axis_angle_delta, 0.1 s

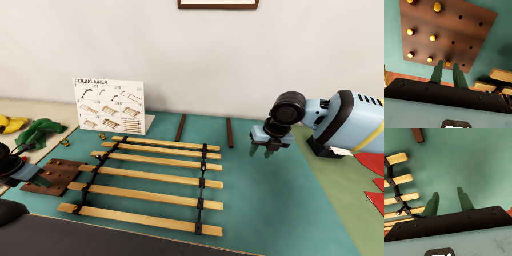R 486 -201 158, 0 0 -100, 1 -100 0, 44. L 301 628 51, 1 -1 -100, 3 -100 1, 24. Base. Head 8 44. Camera 172 11 563, 71 10 -69, 14 -99 0

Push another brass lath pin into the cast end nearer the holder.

right position: 0.0 0.0 0.0; rotation: -0.77 0.64 -0.06 0.1
left position: 0.0 0.0 -1.3
base: 0.0 0.0 0.0
head: 0.2 -0.1
